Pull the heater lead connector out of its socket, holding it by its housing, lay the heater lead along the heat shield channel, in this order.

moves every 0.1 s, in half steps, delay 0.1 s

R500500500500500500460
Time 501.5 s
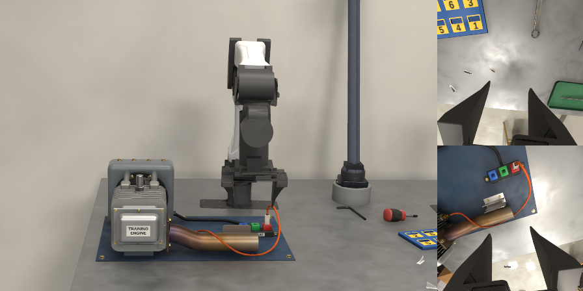C514 R525614584501600502600499502075 L671616587499600501600501503075

R504500516501496502460
R511498541501488506460
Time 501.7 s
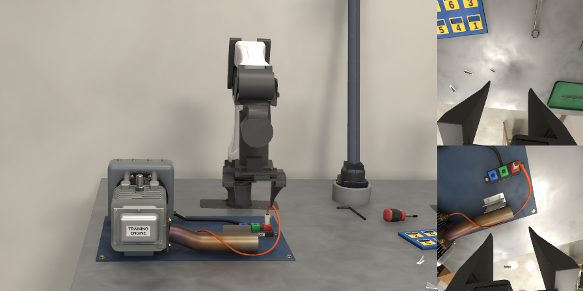C514 R525614584501600502600499502059 L671616587499600501600501503075

R523498578503484510480
R536494609501480511500
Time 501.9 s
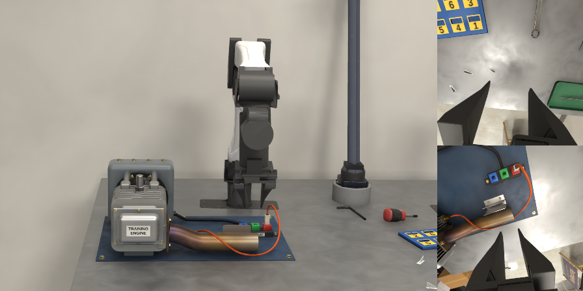C514 R525615587500600504600500503027 L671616587499600501600501503075

R544496616498482510500
R542508611495488507500
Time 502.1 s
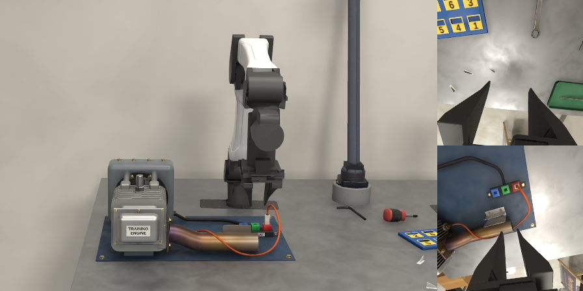C514 R529615598497600506599502511027 L671616587499600501600501503075

R535522592
R526532570495502503500
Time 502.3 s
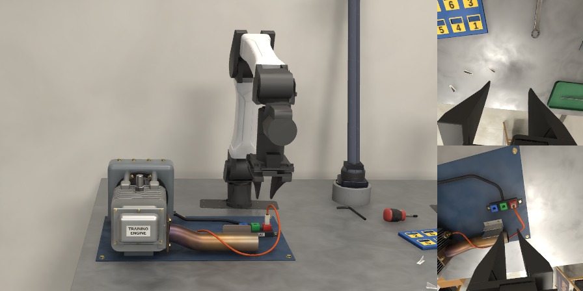C514 R532615605496600506599503514027 L671616587499600501600501503075

R518528540
hold
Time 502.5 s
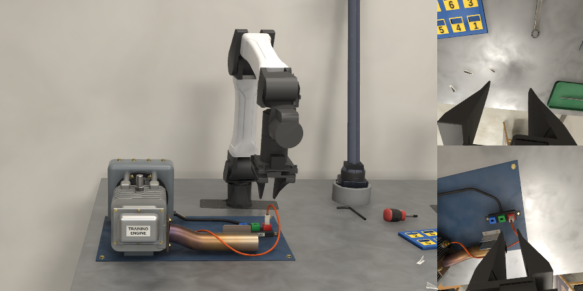C514 R534619612496600508599503515027 L671616587499600501600501503075

R506508499
hold
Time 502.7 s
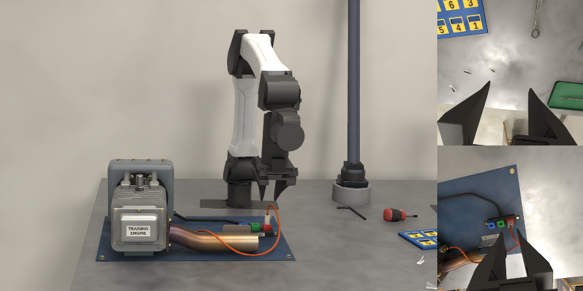C514 R534619613496600507599503514027 L671616587499600501600501503075

hold
R501512502496502500500
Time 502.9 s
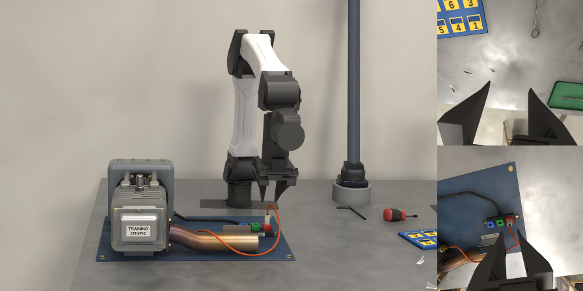C514 R534620612496600506599503513027 L671616587499600501600501503075

R497534504498504501500
R496554506
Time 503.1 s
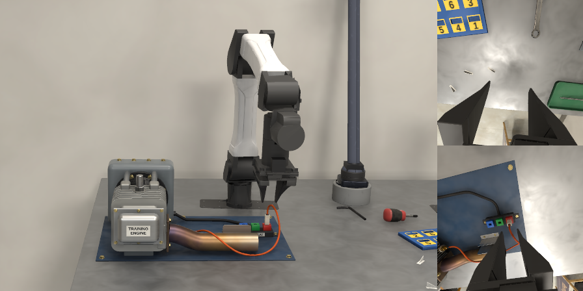C514 R534621612496600506599503513027 L671616587499600501600501503075

R497566504500502500500
R499564498
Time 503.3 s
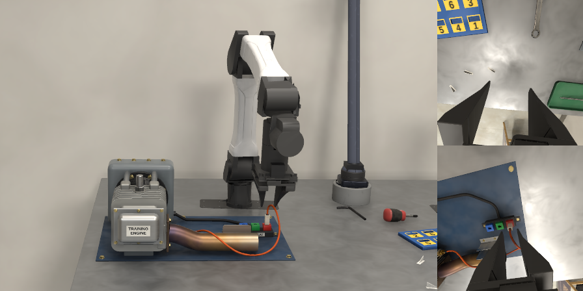C514 R534625614496600507599503512027 L671616587499600501600501503075

R503556492
R502544490
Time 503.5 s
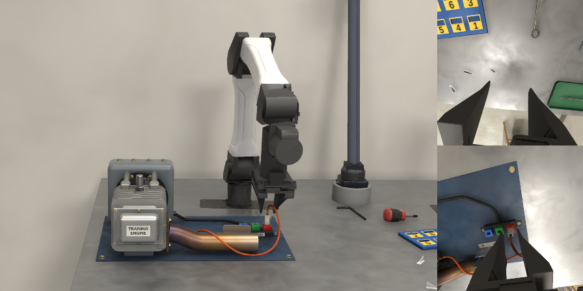C514 R534628614496600507599503512027 L671616587499600501600501503075

hold
R501520493
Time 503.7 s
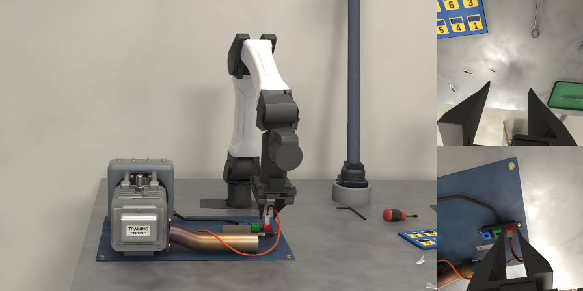C514 R534631613496600506599503512027 L671616587499600501600501503075

hold
R500512500501500502473
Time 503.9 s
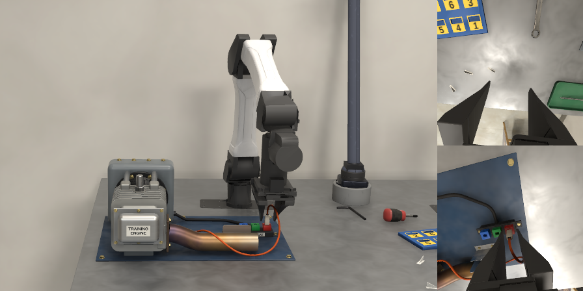C514 R534631613496600505599503512027 L671616587499600501600501503075

hold
R498510505503500501500
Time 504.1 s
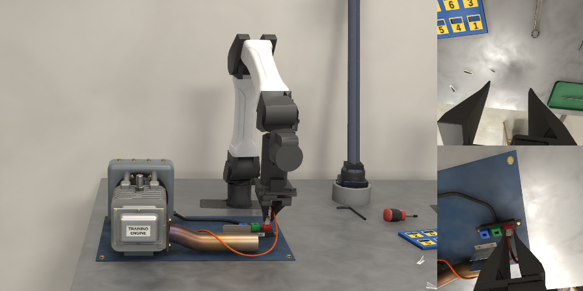C514 R534631612496600504599504513010 L671616587499600501600501503075

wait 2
R501498502502500499500
R501480497499500498500
R500464496497500499500
R503452496
R504436494
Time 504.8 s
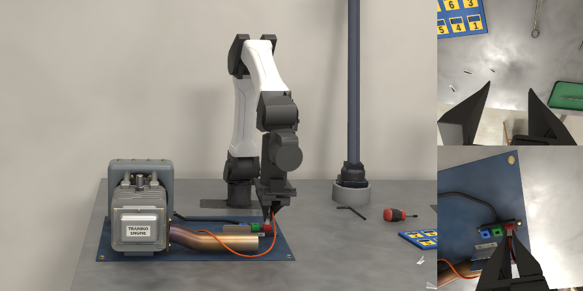C514 R534631613496600505599504513009 L671616587499600501600501503075

R504422494
R502424495
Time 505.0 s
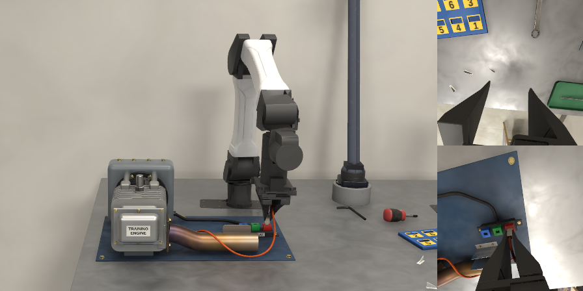C514 R534628612496600505599504513009 L671616587499600501600501503075

R501446502
hold
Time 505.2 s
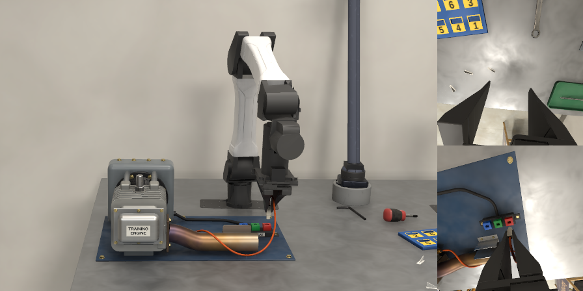C514 R535623610496600502599503513009 L671616587499600501600501503075

hold
hold
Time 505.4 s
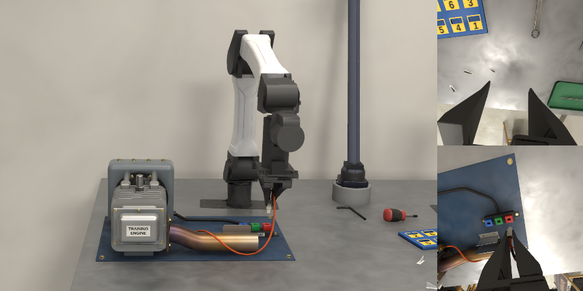C514 R534622612496600504599504513009 L671616587499600501600501503075

hold
R504486496496504497500
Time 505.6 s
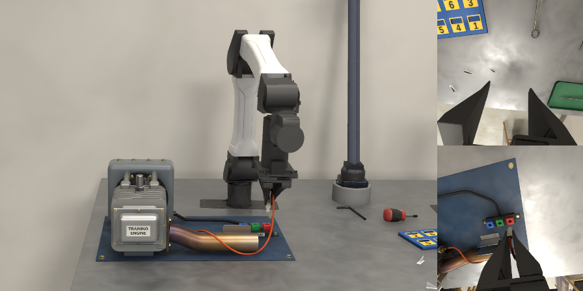C514 R534621612496600505599504513009 L671616587499600501600501503075

R515474490496522491500
R532458484495546485500
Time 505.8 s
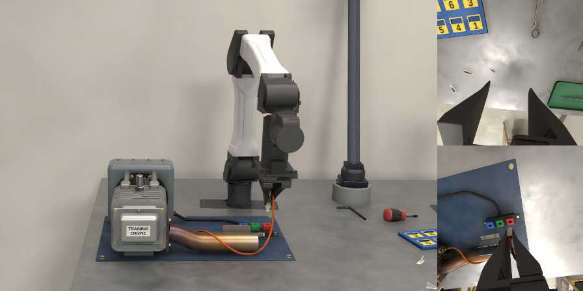C514 R534621612496600505599504512009 L671616587499600501600501503075

R552434474495576476500
R567414469497602468500
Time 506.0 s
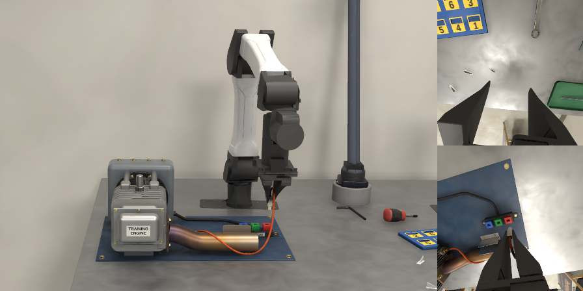C514 R536618611500600503600500500009 L671616587499600501600501503075

R581404469502618463500
R592398470509628460500
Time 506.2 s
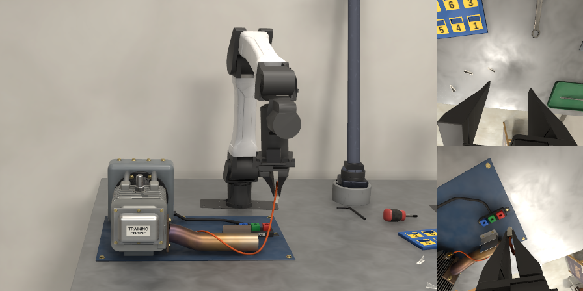C514 R540612607508600500597493477009 L671616587499600501600501503075

R607392469517636454500
R620388463523642448500
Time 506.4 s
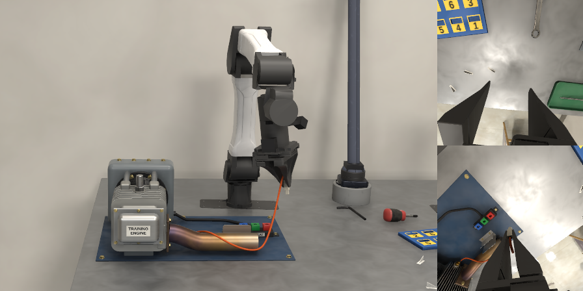C514 R547606605516599498586485451009 L671616587499600501600501503075

R624396461529646446500
R622410467535644445500
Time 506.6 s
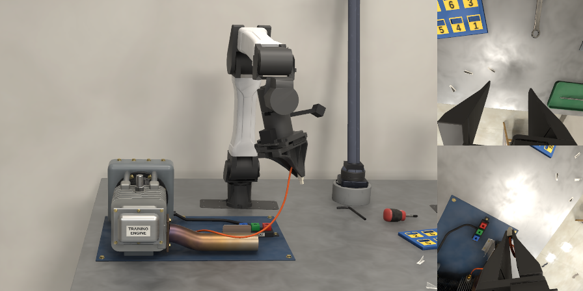C514 R552602602523597496571480432009 L671616587499600501600501503075

R615432485537622453500
R606456501534596461500
